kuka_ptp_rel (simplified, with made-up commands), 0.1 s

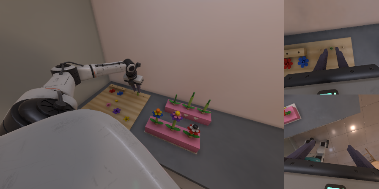R joints -29 130 54 112 128 -92 51, 366 -246 339, 0 0 -100, 0 -100 0, 128. L joints 42 78 -48 85 71 -67 34, 490 584 69, 31 16 -94, 46 -89 0, 31. Torso joints 392. Base. Head 51 40. Camera 124 66 551, 48 60 -64, 78 -63 0

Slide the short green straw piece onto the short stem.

L: PTP_REL {A1 0.04, A2 -0.09, A3 0.00, A4 -0.15, A5 -0.02, A6 -0.01, A7 -0.09}
